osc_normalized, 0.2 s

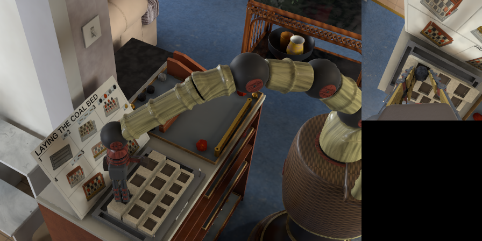R 709 360 98, 0 0 -100, 27 -96 0, 40. Base. Camera 297 1135 1369, 18 -65 -73, -96 -28 1

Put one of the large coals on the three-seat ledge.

[-0.003, -0.002, -0.035, 0.000, 0.000, 0.000, 0.53, 0.000, 0.000, 0.000]
